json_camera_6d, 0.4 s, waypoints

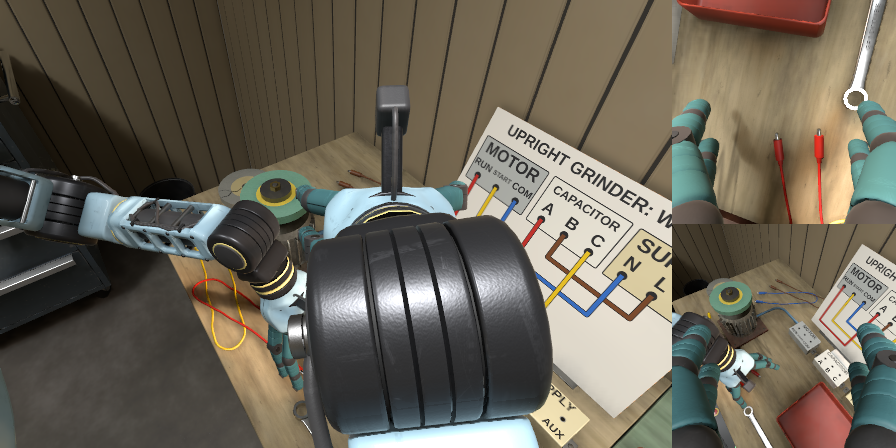R 39 -9 361, 5 -19 98, 100 -2 -5, 112, tips 19 -66 131, 19 66 131, -19 66 131, -19 -66 131. L -23 176 626, 40 73 55, -67 64 -37, 112, tips 19 66 131, 19 -66 131, -19 -66 131, -19 66 131. Base. Camera 1453, -2 -70 -72
{"right": {"position": [0.039, -0.009, 0.361], "rotation": [-0.031, -0.981, -0.191, 0.998, -0.021, -0.054], "gripper": 0.112, "thumb": [0.019, -0.066, 0.131], "index": [0.019, 0.066, 0.131], "middle": [-0.019, 0.066, 0.131], "ring": [-0.019, -0.066, 0.131]}, "left": {"position": [-0.023, 0.176, 0.626], "rotation": [0.625, 0.226, -0.747, -0.672, 0.643, -0.367], "gripper": 0.112, "thumb": [0.019, 0.066, 0.131], "index": [0.019, -0.066, 0.131], "middle": [-0.019, -0.066, 0.131], "ring": [-0.019, 0.066, 0.131]}, "base": [0.000, 0.000, 0.000]}

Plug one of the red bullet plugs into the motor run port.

{"right": {"position": [0.039, -0.009, 0.361], "rotation": [-0.032, -0.981, -0.192, 0.998, -0.022, -0.055], "gripper": 0.112, "thumb": [0.019, -0.066, 0.131], "index": [0.019, 0.066, 0.131], "middle": [-0.019, 0.066, 0.131], "ring": [-0.019, -0.066, 0.131]}, "left": {"position": [-0.053, 0.182, 0.610], "rotation": [0.716, 0.272, -0.643, -0.665, 0.545, -0.511], "gripper": 0.112, "thumb": [0.019, 0.066, 0.131], "index": [0.019, -0.066, 0.131], "middle": [-0.019, -0.066, 0.131], "ring": [-0.019, 0.066, 0.131]}, "base": [0.000, 0.000, 0.000]}
